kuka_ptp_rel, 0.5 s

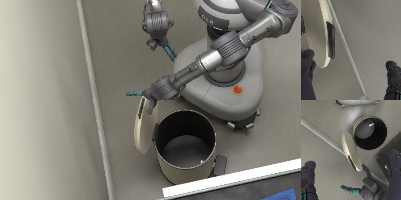R joints 158 10 33 107 -22 -61 -50, 291 -85 809, 0 0 -100, 0 100 0, 83, tips 0 -50 96, 8 49 97, -8 49 97. L joints 116 -12 30 64 8 -31 124, 431 -84 687, 19 -53 -83, 28 -78 56, 83, tips 0 49 96, 8 -49 97, -8 -49 97. Torso joints 70. Camera 863 407 2223, -27 -28 -92, -55 83 -9

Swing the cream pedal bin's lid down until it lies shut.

L: PTP_REL {A1 -14.94, A2 -1.92, A3 -2.24, A4 -8.37, A5 -0.68, A6 5.08, A7 -5.03}
L: GRIP(51.4)
L: SET_thumb({thumb_x 0.0, thumb_y -14.9, thumb_z 0.4})
L: SET_index({index_x 0.0, index_y 17.4, index_z 0.3})
L: SET_middle({middle_x 0.0, middle_y 17.4, middle_z 0.3})
